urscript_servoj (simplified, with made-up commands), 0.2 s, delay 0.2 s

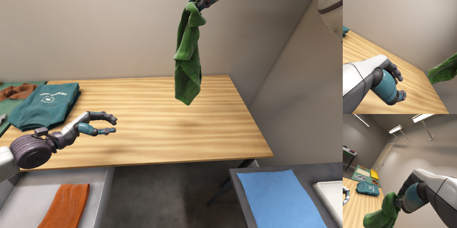R joints 94 52 -48 111 102 -54 -7, 659 -78 1405, 24 47 -85, 37 76 53, 1, tips 24 51 152, 25 74 155, 6 70 153. L joints -12 76 -1 129 64 -5 75, 519 252 1017, 18 -90 -39, -98 -21 5, 30, tips 22 -33 153, 30 -83 154, 6 -84 154. Torso joints 525. Base. Head 0 49. Camera 159 0 1497, 66 0 -75, 0 -100 0
right: servoj([1.6341, 0.9099, -0.8396, 1.9358, 1.7739, -0.9371, -0.1222])
right: rq_move(253)
right: set_thumb([0.024, 0.051, 0.152])
right: set_index([0.025, 0.074, 0.155])
right: set_middle([0.006, 0.070, 0.153])
left: servoj([-0.2162, 1.3331, -0.0155, 2.2428, 1.1195, -0.0909, 1.3091])
left: rq_move(190)
left: set_thumb([0.022, -0.033, 0.153])
left: set_index([0.030, -0.083, 0.154])
left: set_middle([0.006, -0.084, 0.154])
set_torso([0.525])
set_base([0.000, 0.000, 0.0000])
set_head([0.0000, 0.8505])

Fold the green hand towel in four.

right: servoj([1.6515, 0.8573, -0.8084, 1.8704, 1.8774, -1.0089, -0.2300])
right: rq_move(255)
right: set_thumb([0.026, 0.083, 0.136])
right: set_index([0.029, 0.047, 0.144])
right: set_middle([0.006, 0.061, 0.149])
left: servoj([-0.0391, 1.2072, -0.2310, 2.2011, 1.1363, 0.1025, 1.3145])
set_base([0.000, 0.000, -0.0003])
